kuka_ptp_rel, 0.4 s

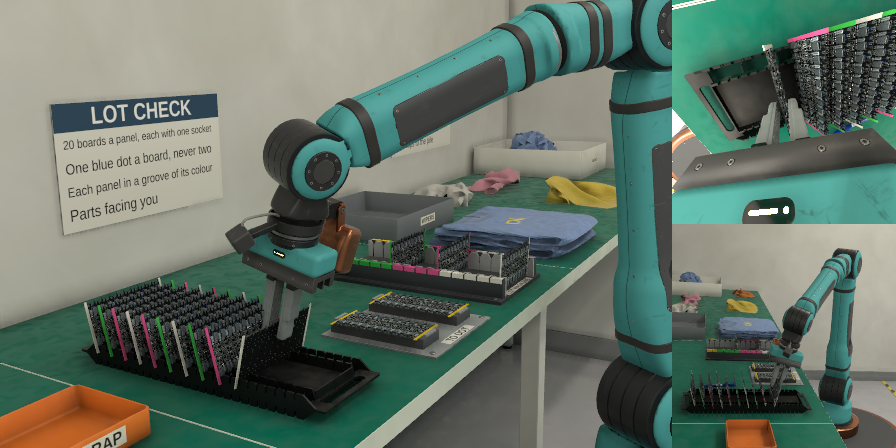R joints -76 2 109 -13 62 153, 257 593 83, 23 8 -97, 92 31 24, 14. Camera -524 1111 407, 77 -61 -20, -63 -78 -3

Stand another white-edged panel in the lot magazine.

PTP_REL {A1 0.01, A2 -0.20, A3 0.20, A4 0.06, A5 -0.51, A6 -0.42}
GRIP(0.0)
